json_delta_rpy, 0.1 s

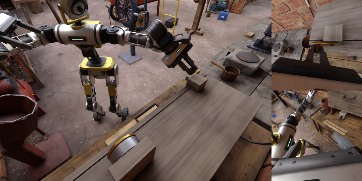R 366 -44 1310, -23 79 -56, 97 22 -10, 110. L 423 627 1216, 18 73 -65, 60 -61 -52, 17. Camera 860 452 1550, -67 -9 -73, -10 99 -3

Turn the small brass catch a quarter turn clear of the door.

{"left": {"position": {"x": 0.2, "y": -0.2, "z": 2.1}, "rotation": {"roll": 1.6, "pitch": 1.4, "yaw": 0.2}, "grip": 0.00}}
